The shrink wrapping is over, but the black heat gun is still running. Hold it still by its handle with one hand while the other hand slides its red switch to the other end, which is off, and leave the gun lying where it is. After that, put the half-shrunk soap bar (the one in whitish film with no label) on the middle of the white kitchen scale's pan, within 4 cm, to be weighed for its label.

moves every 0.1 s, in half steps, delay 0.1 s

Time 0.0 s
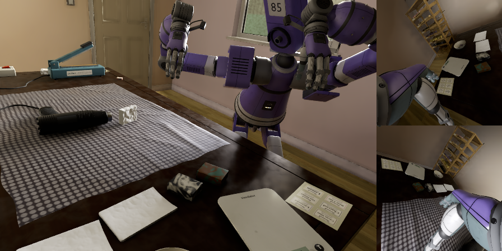C524 R497551475500600500490500401096t515488623i521606624m504606625r487607622e484554551 L592541434500600500510500599096t515512623i521394624m504394625r487393622e667514454

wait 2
Ri501500500r500489501
Ri502500500m501500500r500458494
Rm502500500r502436467
Rm502500500r503448447
Ri501500500r502476456
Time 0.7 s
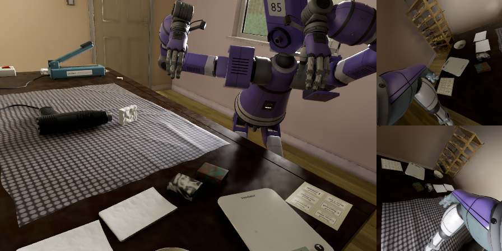C524 R497551475500600500490500401096t515488623i523605624m505606625r488551604e484554551 L592541434500600500510500599096t515512623i521394624m504394625r487393622e667514454

Rr501496478
Rr500499493
Ri500498501r500500495
R489504499499502501500t500506501i500491501m500494500
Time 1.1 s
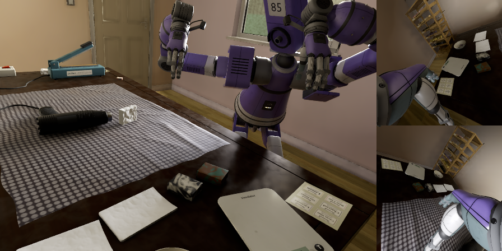C524 R497551475500600500490500401096t515488623i524605624m506606625r490539569e484554551 L592541434500600500510500599096t515512623i521394624m504394625r487393622e667514454

R472508502500506503500t500511501i500486501m500488500
R448514502500510506500t500511501i500488500m500488500
R426522502499512511500t500506500i500497499m500489500
R409528502498516513500t500506500i500498500m500495500
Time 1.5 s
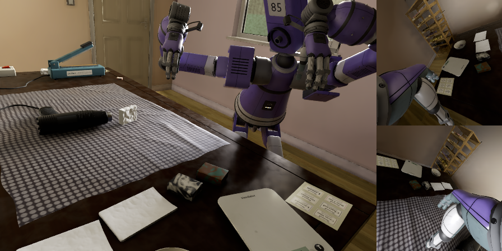C524 R489553475497600500485499401079t515499624i524591625m506595625r490540566e485555554 L592541434500600500510500599096t515512623i521394624m504394625r487393622e668514454

R402528503498518513500t500503500m500499500
R398530504499518514500t500511501i500493501m500497500r500500498e509504524
R401530504498518515500t500502500i500499500m500499500r500501500e509496522
R399530503498520515500t500508500i500497500m500496500r500500499
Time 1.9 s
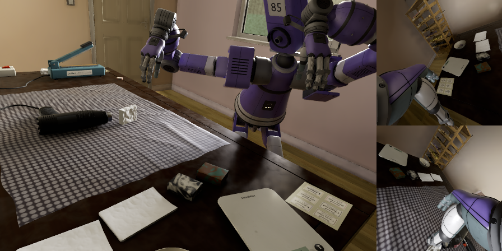C524 R468560476488599500473497404068t515506625i524588626m506590625r490540565e486556559 L592541434500600500510500599096t515512623i521394624m504394625r487393622e668514454

R397530502498520515500t500497500i500502500m501500500r500500501
R397530502498518515500t500497500
R399530503498518515500i500502500m500501500
R399530503498518515500
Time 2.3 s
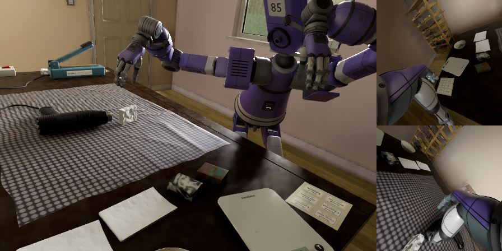C524 R446566476478597501460492409069t515505625i524589626m507589625r490540566e486556559 L592541434500600500510500599096t515512623i521394624m504394625r487393622e667514454

R399530503499518514500
R398530501497518514500e494490484
R400530500497518514500
R400528500498520515500
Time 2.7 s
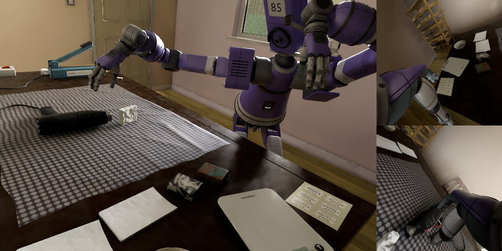C524 R423573477469595503449486415071t515504625i524590626m506589625r490540566e485555555 L592541434500600500510500599096t515512623i521394624m504394625r487393622e668514454

R398528498498520515500
R397530500498518515500
R398530501498518515500
R402528500497518514500
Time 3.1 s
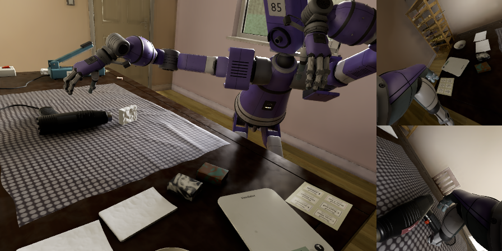C524 R401579478460591508440480423071t515504625i524590626m506589625r490540566e482554546 L592541434500600500510500599096t515512623i521394624m504394625r487393622e668514454

R407526499497518514500
R422522498498514513500
R443514497498510510500
R468506497498506507500
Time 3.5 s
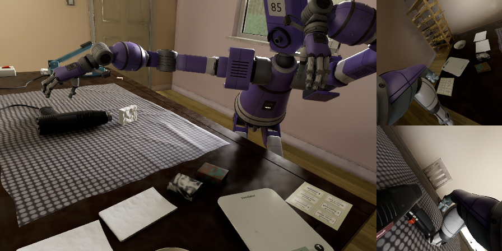C524 R383584478454588512433474430071t515504625i524590626m506589625r490540566e481553532 L592541434500600500510500599096t515512623i521394624m504394625r487393622e668514454

hold
hold
hold
hold
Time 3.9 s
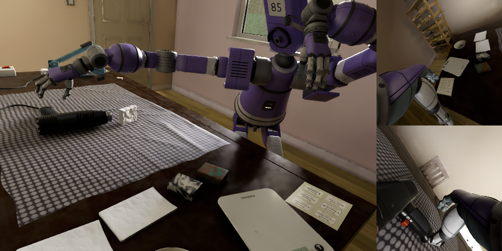C524 R380585478452587512433472431071t515504625i524590626m506589625r490540566e481553530 L592541434500600500510500599096t515512623i521394624m504394625r487393622e668514454

hold
R495516494t500502500i500498500m500497500
R491534490501498501500t500504500i500496500m500495500
R488550487500498503500m500495500
R489558488500498503500t500504500i500496500
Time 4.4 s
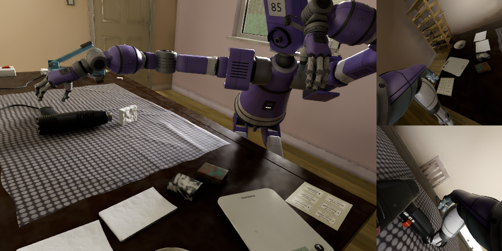C524 R379590476452587512433472431065t515506625i524587626m506586625r490540566e481554526 L592541434500600500510500599096t515512623i521394624m504394625r487393622e667514454

R492554491t500504500i500499500m500498500
R496548496t501514499i500494500m500493499r500500498
R499540499499500501500t500501500i500499500m500499500r501500500
R499532499m500502500r500500501
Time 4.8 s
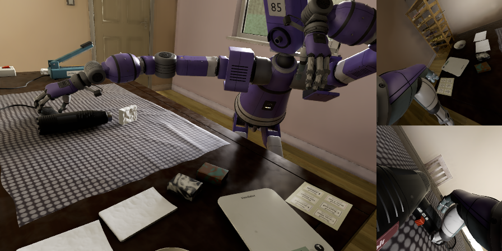C524 R378601475450586511434471430052t515515624i523583626m506581625r490540565e481557522 L592541434500600500510500599096t515512623i521394624m504394625r487393622e668514454

R500518500t500494500r500500501
R500506500m500502500
hold
R500502500
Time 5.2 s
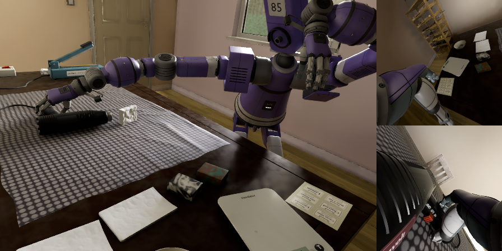C524 R377604475450586511434471431058t514511624i524584626m506584625r490540566e481557521 L592541434500600500510500599096t515512623i521394624m504394625r487393622e668514454

Rt501497500
hold
Rt501502500i500498500m500497500
Rt501505500i500496500m500495500
Ri500496500m500495500
Rt500505500i500496500m500495500
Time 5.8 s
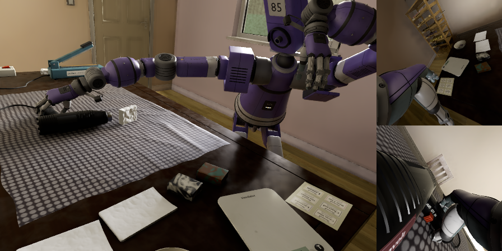C524 R378604475450586511434471431051t515515624i524581626m506580625r490540566e481557521 L592541434500600500510500599096t515512623i521394624m504394625r487393622e668514454

Rt500504500i500501500m501500500
Rm500501500
Rt501507499i500496499m500496499
Rt502521496i499487498m499487497r500500497
Rt503535489i499480496m499480494
Rt504538487i498479496m499479494r500500497
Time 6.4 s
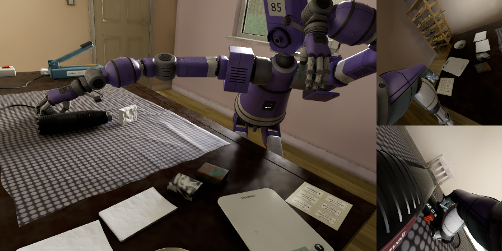C524 R377604475450586511434471431046t515519624i524579625m506579625r490540565e481557521 L592541434500600500510500599096t515512623i521394624m504394625r487393622e667514454

Rt504539486i498479496m500479494r500500497
Ri498479496r500500497
Rt503539486m500479494r500500497
Rr500500497
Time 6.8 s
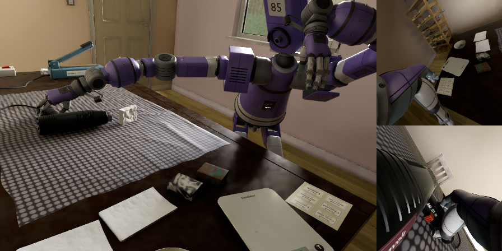C524 R377604475450586511434471431044t516520624i524579625m506578625r490540561e481557521 L592541434500600500510500599096t515512623i521394624m504394625r487393622e667514454

hold
Rr500501497
hold
hold
R501498499r500501499
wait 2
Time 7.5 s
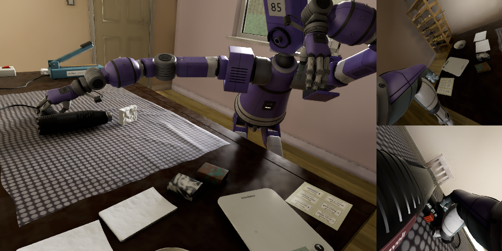C524 R377604475450586511434471431044t515520624i524578625m506578625r490542556e481557521 L592541434500600500510500599096t515512623i521394624m504394625r487393622e668514454

Rr500501499
hold
Lt505497501i500497499m500499500
Lt534476501i501487494m500492499r500497499
Lt557446489i503478488m500478495r499488496
Lt554420469i505468477m500465486r497475488
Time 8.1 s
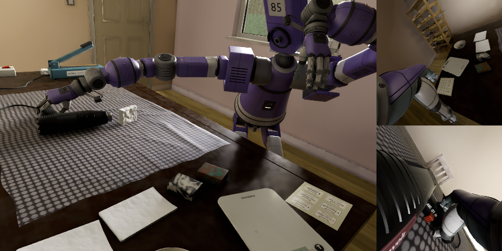C524 R377604475450586511434471431044t515520624i524578625m506578625r490543555e481557521 L592541434500600500510500599092t548491624i522383619m504385624r487389620e668514454

Lt516411454i505474479m500468484r496472484
Lt486432461i503484485m500479486r497480486
Lt477463478i501495494m500490491r498489491
Lt487488493i500497496m501493493r499494493
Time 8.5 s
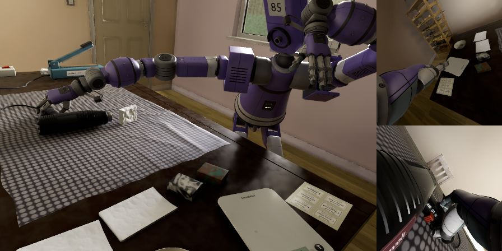C524 R377604475450586511434471431044t515520624i524578625m506578625r490543555e481557521 L592541434500600500510500599030t563401577i526360601m504352607r483361604e667514454

Lt493495498r499494494
Lt511513509m500513511r502510509
Lt500508508m499514513r503514512
Lt502506504m499515512r502514512
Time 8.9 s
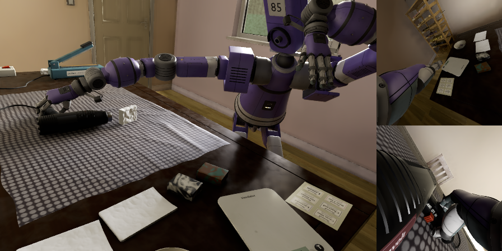C524 R377604475450586511434471431044t515520624i524578625m506578625r490543555e481557521 L592541434500600500510500599031t565405582i526360601m504358613r485366608e667514454

Lt504503499m499516510r500515510
Lt505500495m498517509r497516509
Lt509507498m498517508r495517508
Lt508513505m500517507r497517507
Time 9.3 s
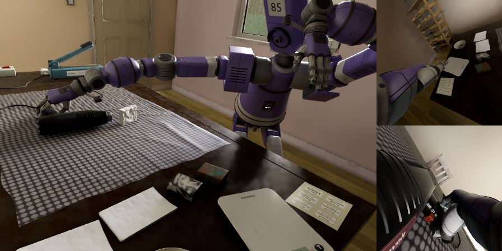C524 R377604475450586511434471431044t515520624i524578625m506578625r490543555e481557521 L592541434500600500510500599022t567406579i526360601m502378624r482385620e668514454

Lt506516510m501518505r499517505
Lt507520513m502518504r501517504
Lt508522511m501518503r502517503
Lt508522509m501518501r502517502
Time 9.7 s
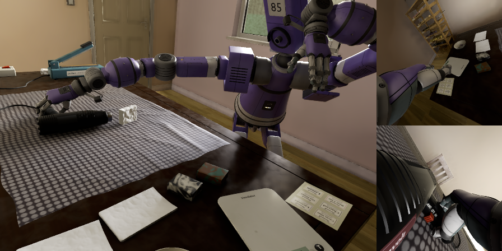C524 R377604475450586511434471431044t515520624i524578625m506578625r490543555e481557521 L592541434500600500510500599033t576428592i526360601m504400630r482406626e668514454

Lt507521506m500518500r502517500
Lt506520505m500518499r502517499
R504490496 L499500501500502500500t505520504m500517498r502517498
R509478489 L493502504497504500500t504520503m501517497r503517497
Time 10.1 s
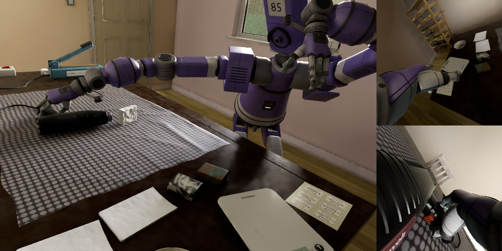C524 R378604474450586511434471431044t515519624i524578625m506578625r490543555e481557521 L592541434500600500511500599047t584453599i526360601m504423630r485427626e667514454

R514466482 L485504508496510498500t503518502m501517495r503516496
R515460478 L480506510493514498500t503517500m501516494r502516495
R515456475 L473508511492518500500t503516499m500516493r502515493
R515452475 L468508513492520500500t502514499m500515492r502515493
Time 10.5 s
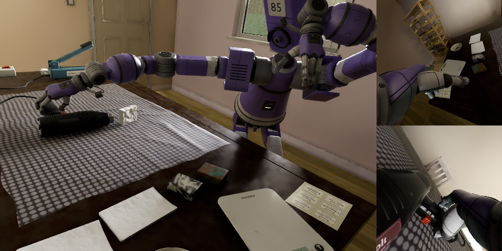C524 R381596470450586511434471430044t512519624i524578625m507578624r490543555e481555524 L588542436501600495520505598058t588475601i526360601m505443623r488448620e665514454

R518450475 L465510515490522498500t501513499m500514491r502514492
R518452475 L465508515489524497500t500509500m500513490r502513491
R518450475t508541485i498481496m499480495 L467510517490524498500t499506500m501512490r502512490
R520448474 L464510517489524499500t497503501m500511489r502512489
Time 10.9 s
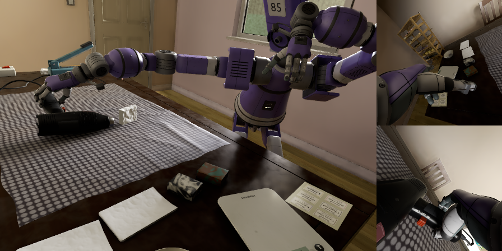C524 R384586465449585512435471430044t512518624i524577626m507577623r490543555e481552524 L580544439501599488537511592062t589488601i526360601m505461611r490465609e662515453

R519440488496500496500 L464510517489524499500t484505510m500510488r501508490
R520428507492498491500t508541485m499482496 L464510517490524498500t479505513m500507490r500505492
R518416529489496488500 L464510517490524498500t479504512m500504492r500502494
R519412539487494485500 L467510517489524499500t479503509m500502493r500501494
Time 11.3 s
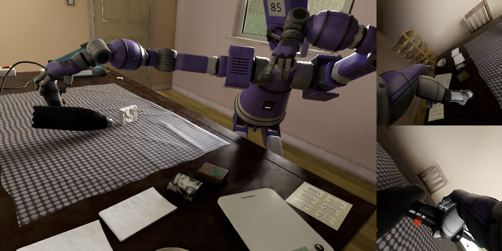C524 R388572465452588508434471430044t515517625i524577626m507576623r490543555e481550527 L572546442500598480553517583062t569493613i526360601m505471598r491474598e657516452

R522412545485494484500t506542484m499483497 L467510517489524499500t480502508m500501494r500501495
R528414542485490487500 L465508515490524498500t480502507m500500495r500501495
R545424532485486489500 L465510515489524497500t480501505m500500495r500500495
R572442510486480497500 L467510517487522498500t480500504m500499495r500500495
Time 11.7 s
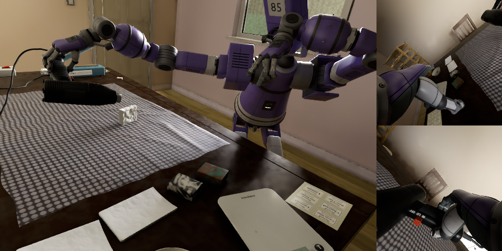C524 R394555474460591496437469429044t514517624i523577626m506576623r490543555e481550534 L564548445497596472567523571065t544496622i526360601m505471591r491475591e654517451

R590462488487476504500 L467510517489522499500t478498502m500499495r500500495
R600480473490472509500 L464510517490524498500t482498501m500499495r500500495
R604494465491472511500 L465510515490524498500m500499495r500500495
R606498462491470511500 L465510515489524499500m500499495r500499495
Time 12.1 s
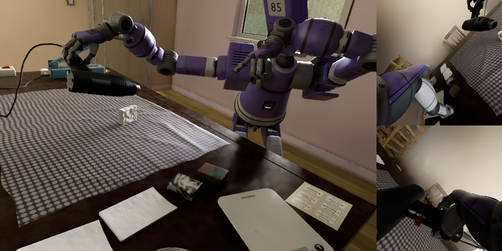C524 R413551469454587482454460421044t513517624i524577626m507576623r490543555e483560546 L556550448494593465578526556063t521493624i526360601m505470584r491474584e649518451

R605498464490470509500e514530542 L465510515489524499500m500498495r500499495
R602496464490470509500e513522535 L464510514490524498500m500498496r500499496
R605498464490470509500e513520532 L461512514490524498500m500498496r500498496
R602498464491472511500t509543484m499483498 L460512515489524499500m500498496r500498496
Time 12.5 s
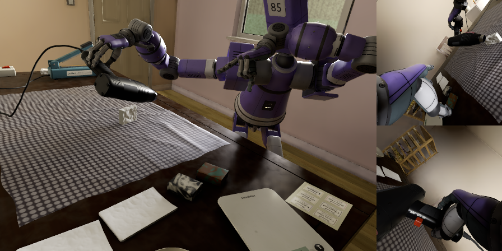C524 R435550461451580466477451416044t513517624i524577626m507576623r490543555e486566554 L548553451488591459587529539064t519493624i526359601m505468578r491473578e645520450

R602498464492472510500 L457512515489524499500m500498496r500498496
R604498462492470510500 L451514512490524498500m500498496r500498495
R601496465490470509500 L450516508490522498500m500498497r500498495e470502506
R601498465491470511500 L447516508492520500500r500498496e470490511
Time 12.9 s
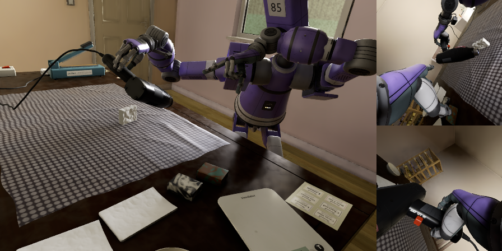C524 R456550453451573452500445417044t515517625i524577626m507576624r490543555e487569557 L537556453482588455593530521066t519493624i526359601m505465573r491470572e639522450

R599498466492472510500 L449514503492516500500r499498496e468490513
R591498469494474508500 L450514499494514500500r499498496e466502510
R576498474493478507500 L452516495497510500500
R556496481496484504500 L455514492497506500500r500499499
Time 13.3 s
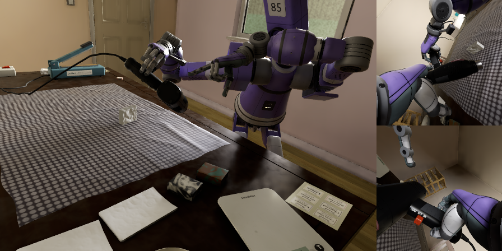C524 R476550446455565439520441422044t516517625i524577626m507576624r490543555e488571558 L526559453478586453595530510066t519493624i526359601m505465572r490468567e631522453

R532496490499490501500 L464510493
R514496495 L473508495
R504496499499498496500 L483504496
R501496501
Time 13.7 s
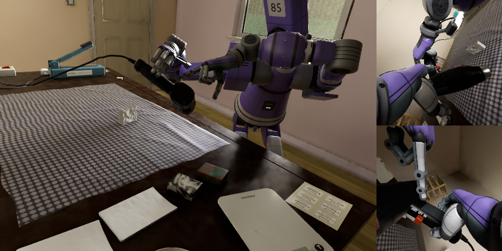C524 R480550444456564437524441423044t516517625i524577626m506576624r490543555e487570557 L520561451478585453595530509066t519493624i526359601m505465572r491467567e626524454

L499500501
hold
hold
hold
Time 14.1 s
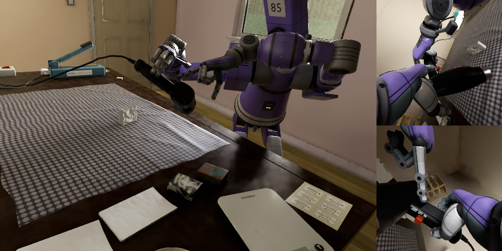C524 R480550445457564437524440423044t516517625i524577626m506576624r490543555e488571557 L520561452478585453595530509066t519493624i526359600m505465572r491467567e626524454

hold
hold
hold
R501496501502500496500
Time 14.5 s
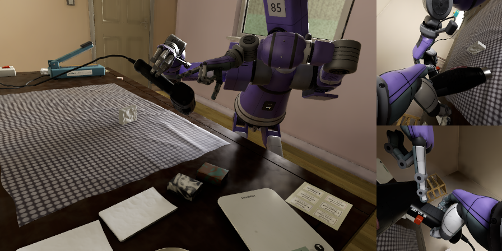C524 R480550445457564437524440423044t516517625i524577626m506576624r490543555e488571557 L520561452478585453595530509066t519493624i526359600m505465572r491467567e626524454

hold
hold
hold
hold
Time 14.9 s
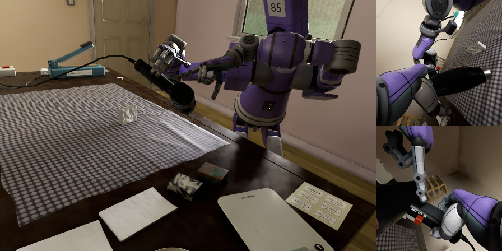C524 R480550445457564437523440423044t516517625i524577626m506576624r490543555e487571557 L520561452478585453595530509066t519493624i526359600m505465572r491467567e626524454

hold
Rt505543484i498481495m499485497
hold
L489502502503500500500
L473504503509500498500
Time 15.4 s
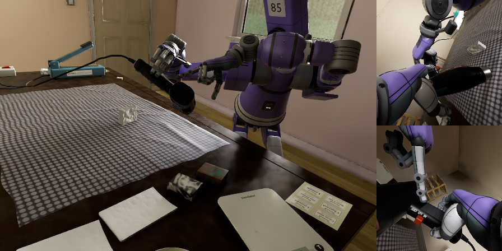C524 R480550445457564437523440423044t515517625i524577626m506576624r490543555e487571557 L519561451478585453595530509066t519493624i526359600m505465572r491467567e625524454

L459508505513498496500
L450510505516498496500
L455514498511498498500
L464516490507500499500
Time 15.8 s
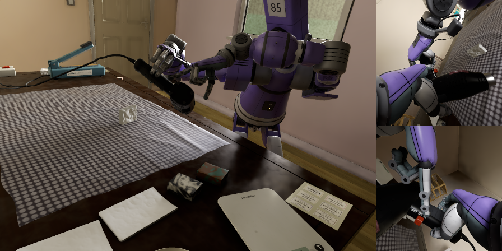C524 R480550445457564437523440423044t514517625i523577626m506576624r490543555e487571557 L510563453480590461596526513066t519493624i526359600m505465572r491467567e616527458

L478516485503500500500
L491514484
L502512487499498499500
L512506492500498497500
